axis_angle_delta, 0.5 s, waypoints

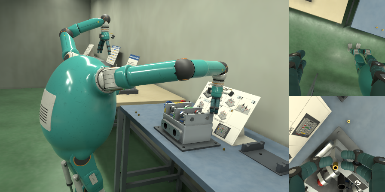R 492 -478 1031, 0 1 -100, -82 -57 -1, 14, tips 0 -17 130, 12 15 131, -12 14 130. L 339 429 1255, 0 0 -100, 0 -100 0, 126, tips 0 75 145, 12 -74 147, -12 -74 147. Base. Camera -558 -1203 1400, 61 76 -24, 79 -61 7

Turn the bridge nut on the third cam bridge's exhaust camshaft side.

right position: 0.0 2.8 0.2; rotation: -0.94 -0.27 0.20 0.3; gripper: 1.3; thumb: 0.0 0.1 0.0; index: 0.0 0.1 0.0; middle: 0.0 0.0 0.0
left position: -0.1 0.0 0.1; rotation: -0.20 -0.98 -0.08 0.1
base: 0.0 0.0 0.0
